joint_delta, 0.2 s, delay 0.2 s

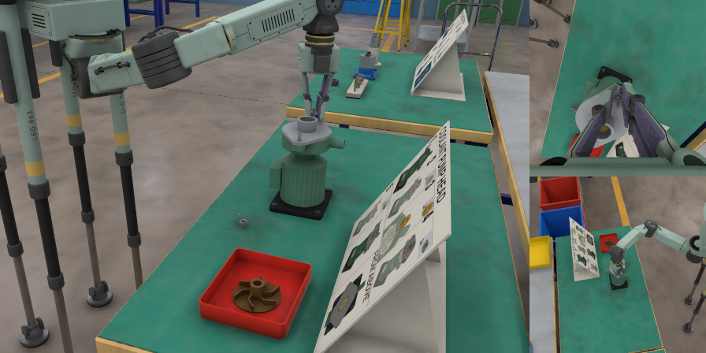R joints 19 106 -76 82 -75 106 -68, 727 224 207, 0 0 -100, 71 70 0, 14. Torso joints 581. Base. Camera 1318 -735 585, -54 71 -44, 79 62 3

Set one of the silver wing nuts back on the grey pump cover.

R505518477500520479787494 B500500500
